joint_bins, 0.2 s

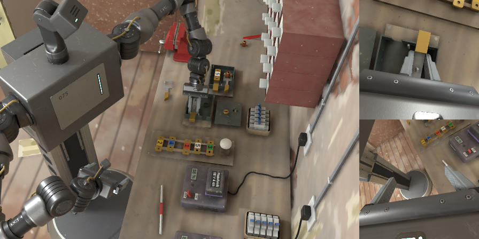R joints 75 45 -61 131 -65 26 -101, 354 -97 284, -30 69 -66, 94 32 -10, 110. L joints 77 102 -128 122 -22 4 -141, 249 453 31, 30 -45 -84, -83 -55 0, 24. Torso joints 783. Base. Camera 975 -463 1431, -41 47 -78, 74 67 1

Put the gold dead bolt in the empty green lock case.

128 128 128 128 128 128 128 255 128 128 128 128 128 128 128 1 128 128 128 128
